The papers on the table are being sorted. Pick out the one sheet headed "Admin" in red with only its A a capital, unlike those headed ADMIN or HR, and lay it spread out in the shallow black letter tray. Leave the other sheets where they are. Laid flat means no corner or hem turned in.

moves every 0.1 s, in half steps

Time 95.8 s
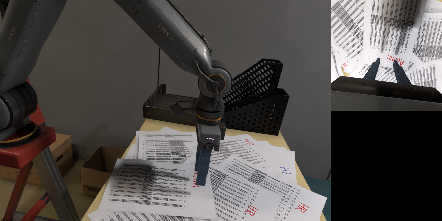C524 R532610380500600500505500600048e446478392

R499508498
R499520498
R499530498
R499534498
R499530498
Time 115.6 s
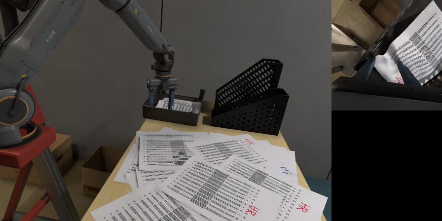C524 R503619501500600500594500534083e441486443

R510500489500534500500
R513502490500534500510
R513500490499534498500
R515500489497532499510
R513500487498528501500
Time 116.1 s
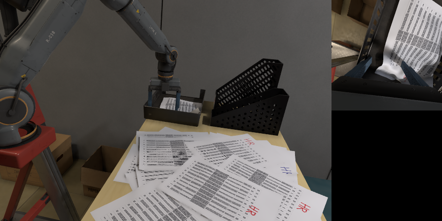C524 R506619498500600499600500503111e442487442

R513500487500526500506
R512500488500524500500
R512500488500522500500
R511502491501516502500
R508502493499512503500
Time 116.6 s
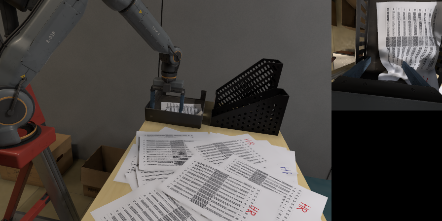C524 R509619495500600500598500482116e444487441

R504502495498508501503
R502502496500506500500
R501502497501502502500
hold
hold
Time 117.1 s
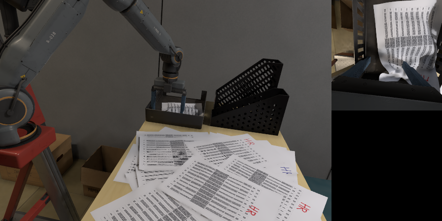C524 R510619495499600499597501478119e445487440

R500490500
R500476500500500500493
R501456502
R505446501500498500460
R527446503501494502460
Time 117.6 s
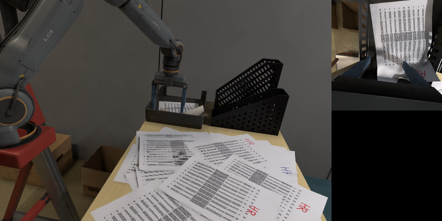C524 R511611495499600499598500478111e442485438

R548454507501488502460
R555476507498488501465
R551492507498490501466
R541502503500494500500
R527502503
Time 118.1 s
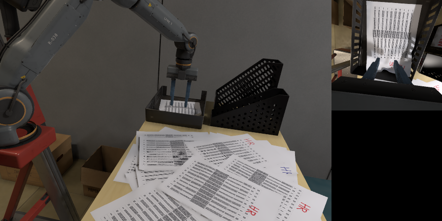C524 R523605496498600499599502487045e448489439

R513500502
hold
hold
R500500500500498500500
hold
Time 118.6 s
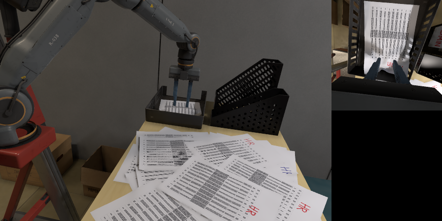C524 R525605496499600499599501487045e449490440

hold
R500514500
R500528500
R500542500
R497546499
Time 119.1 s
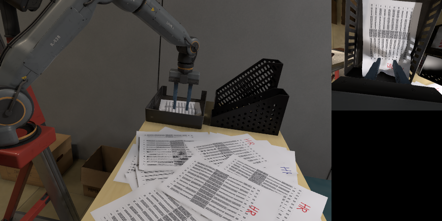C524 R525610496498600499599501488045e451492441

R497546499
R499538498
R500528500
R500516500
R500508500
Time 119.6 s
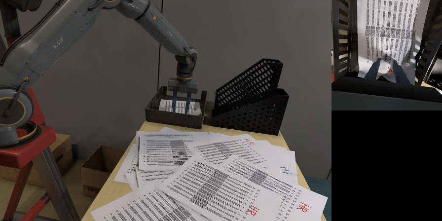C524 R525619496498600499599501488045e453494443

R500504500
hold
hold
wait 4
R498504501500502500500
R495504507500506500500
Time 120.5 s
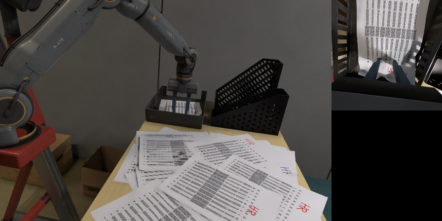C524 R525619496499600499599501487045e453494443

R493504511500508500500
R491504512498506501500
R491504512499506503500
R491504512501508502500
R491504512500508500500
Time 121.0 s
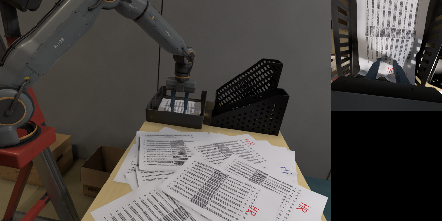C524 R523619500499600499598500480045e452495444

R491504512500506500500
R492504514501506502500
R492504514499508503500
R494504510499506503500
hold
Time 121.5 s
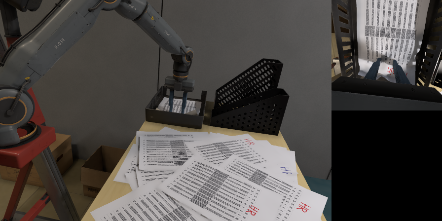C524 R522619503499600499597501474045e452495446

R497504499
hold
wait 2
R498488501
R500470500500500500491
R500448500
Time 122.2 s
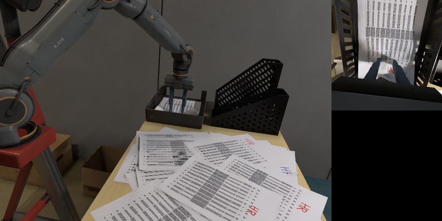C524 R521616503499600499597501474045e451494445

R499438498500500500485
R500446500
R500464500
R500482500
hold
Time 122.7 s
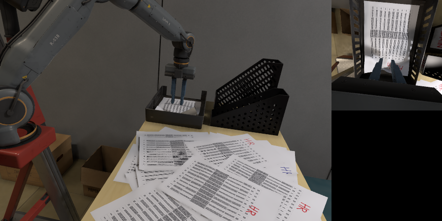C524 R521605503499600499597500474030e448490443

hold
hold
hold
hold
hold
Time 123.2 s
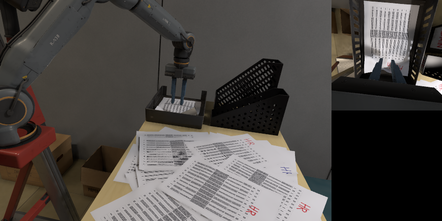C524 R521605503499600499597501474030e448490443

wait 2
R504504495500504500500
R508508490500510500497
R512512486499516498500
R514512485498518497500
R516514484498522497500
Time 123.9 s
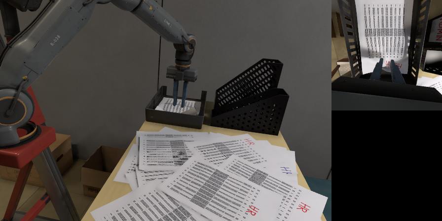C524 R524607500500600499593499464027e449491442

R515516482500526496497
R515516482499528494500
R515516482497528495500
R511518484498524497500
R510518485498522497500
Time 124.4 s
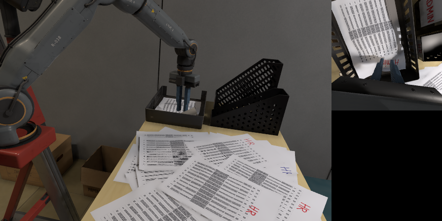C524 R528612496503600497582495442024e451492442

R506518487498518497500
R504520486499516498500
R504520486501510497500
R502522487
R498518489
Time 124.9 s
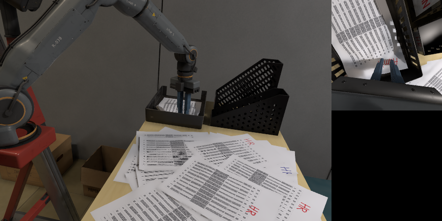C524 R529618492505600496574493433024e452493441

R500514493500500500500
hold
R499502498500500500497
R499502498500500500508
hold
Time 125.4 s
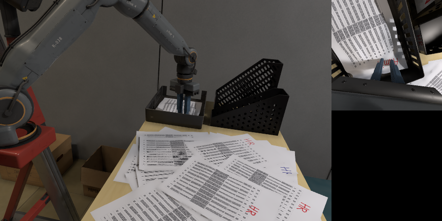C524 R529619491505600496574494433024e452493441

hold
hold
hold
hold
hold
R502502499498500501510
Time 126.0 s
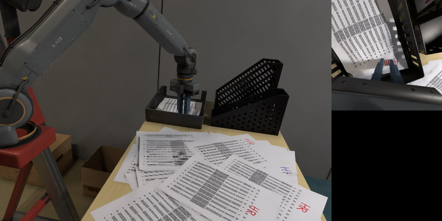C524 R529619491505600496574494433032e453493441

R502504499
R503504498500500500510
R505504497
R504504495499500498510
R506504494
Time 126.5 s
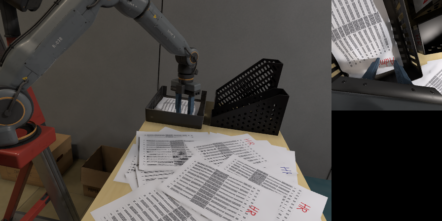C524 R529619490505600496574494433053e453493441

R506504494499500498508
R508504493
R506504494499500498504
R506504494
R506504494500500500500
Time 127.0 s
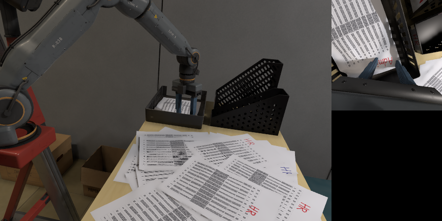C524 R531619489505600496574494433065e454493440

R504504495502500503500
R505506497503500505500
R505504497503500505500
hold
hold
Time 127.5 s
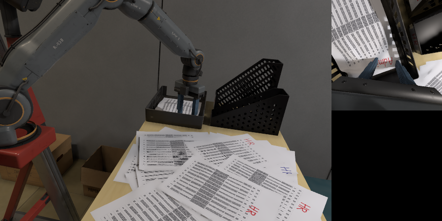C524 R532619488501600499574499433065e456494439

R500502500500500500500
hold
hold
hold
R500498500502500499500
R500492500503500501500
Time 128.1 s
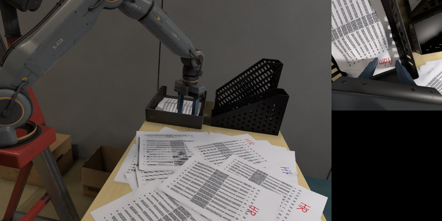C524 R532619488501600500574500433065e456494439

R498484501
R498480501
R500474500
R502468499
R500460500
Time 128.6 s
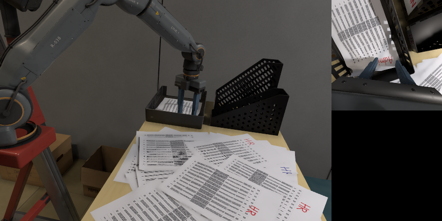C524 R532612488500600500574500433065e454492438

R497452499
R494440497500496500500
R489434493500494500520
R484430489500490500500
R478428485498486501540
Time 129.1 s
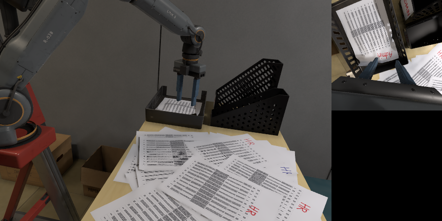C524 R529595486501600500578500438065e447486433

R473430481498484501540
R469438479500482500540
R473448481500484500531
R480462486498490501500
R488476491499494503500
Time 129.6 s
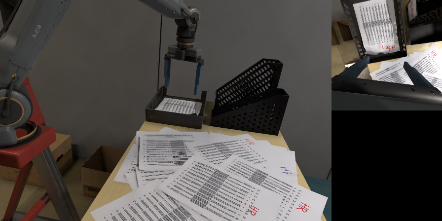C524 R522582482501600500585499448128e438478427

R493486495501496502500
R496494498500498500500
hold
hold
hold
R496504505500494500489
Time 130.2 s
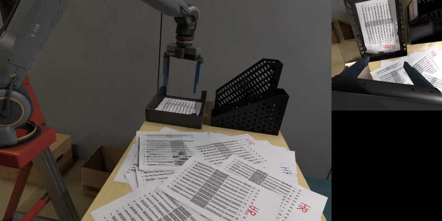C524 R521580481500600500586500450128e437478426

R493510511500488500470
R489516516498482501500
R488520519499476503460
R484522521501470502460
R484524524501466502460
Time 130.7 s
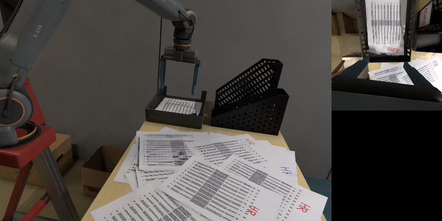C524 R518584486499600500594501467128e437479429

R484524524500464500500
R484524521500464500460
R483522519501462502460
R486522520499464503460
R488522519499464503460
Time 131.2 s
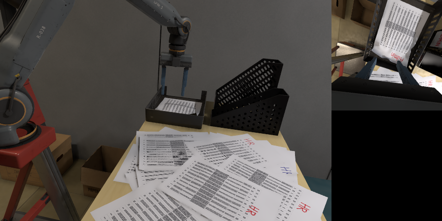C524 R514591492498600499600502502064e438480433

R487524517501462502460
R487524517500462500476
R486522515500464500500
R488524514501464502500
R489526513501462502500
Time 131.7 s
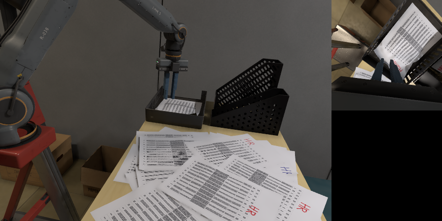C524 R511597496498600498593503536022e439482436

R488528514499462503500
R488528514498464501500
R489530513500466500500
R490530511501466502500
R490532506501468502500
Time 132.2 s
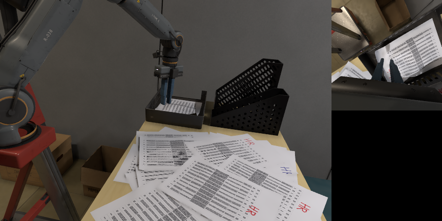C524 R508605500497600497575504566022e441485440

R490532506500472500500
R491532505500478500500
R492534502498484501500
R495536499500492500500
R496534498
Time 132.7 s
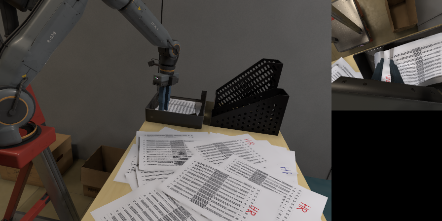C524 R505615501497600496561505579022e442487443

R496528498
R496520498
hold
R502502499
hold
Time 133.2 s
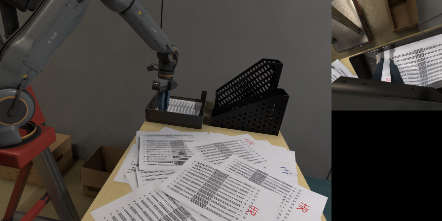C524 R505619500497600496562505579022e443488444

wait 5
R500502500
R499504498500500500509
R499506498
R498506497498500501518
R497506495
R495506496498500501523
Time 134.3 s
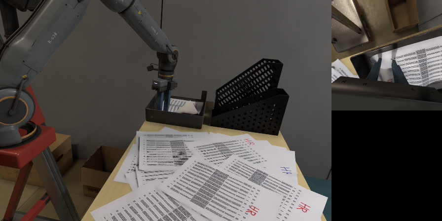C524 R505619500497600496562505579040e443488444

R494506494
R493506492501500502507
R493506492
R496504493498500501504
R493504492
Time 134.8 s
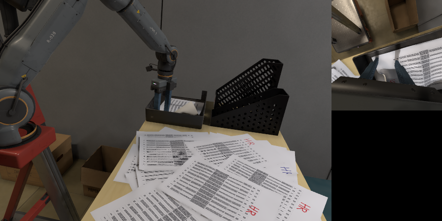C524 R504619499498600497562504579061e442487443

R494502494
R494502494500500500500
R497504495502500499500
R497504495503500498500
R498504497505500497500
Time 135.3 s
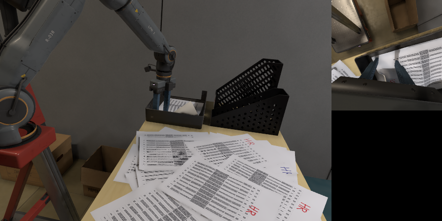C524 R503619498499600498562502579061e441486442

hold
R497502499502500499500
hold
hold
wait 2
R500502500
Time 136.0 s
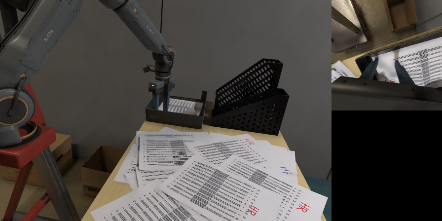C524 R503620497500600500562500579061e440485441

hold
R500500500
R500496500500498500500
R500488500
R498482501
R498476501
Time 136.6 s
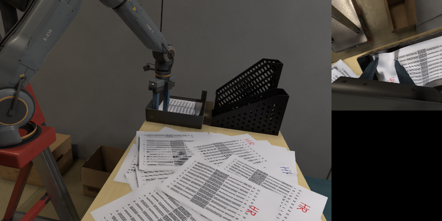C524 R503618497500600500561500579061e439484440

R500472500
R502464499
R501456502
R501446502
R500438500498500501500
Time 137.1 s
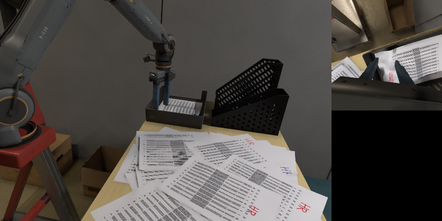C524 R503607497500600500561500579061e436481437

R500432500498500501524
R500432500
R500438500501500502540
R500444500501500502540
R500456500500500500540
